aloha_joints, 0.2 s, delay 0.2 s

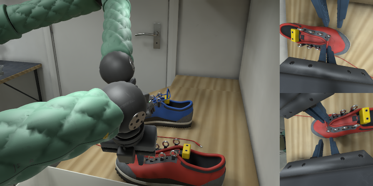R joints 91 50 -94 105 106 -63 -39, 772 -146 103, 0 47 -88, 100 -1 0, 22. L joints 108 22 -115 105 -98 57 -11, 780 -68 95, 32 -15 -93, -93 11 -34, 4. Torso joints 555. Base. Camera 863 -610 467, -15 91 -38, 99 15 -1
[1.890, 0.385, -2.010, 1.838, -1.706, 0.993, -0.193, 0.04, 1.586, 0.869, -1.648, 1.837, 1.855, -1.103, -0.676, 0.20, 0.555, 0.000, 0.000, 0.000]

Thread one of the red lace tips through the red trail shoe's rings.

[1.841, 0.427, -1.982, 1.840, -1.718, 0.898, -0.236, 0.00, 1.569, 0.846, -1.650, 1.822, 1.840, -1.088, -0.671, 0.13, 0.555, 0.000, 0.000, 0.000]
